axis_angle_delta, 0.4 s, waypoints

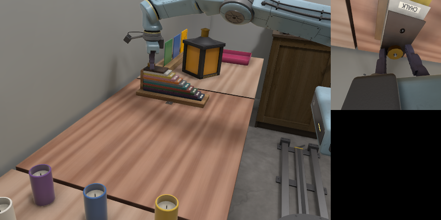R 767 -74 117, 0 0 -100, -43 90 0, 38. Base. Camera 357 951 459, 28 -85 -44, -94 -34 5

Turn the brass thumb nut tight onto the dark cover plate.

position: 0.9 1.1 0.0; rotation: 0.01 -0.01 1.00 47.0
base: 0.0 0.0 0.0
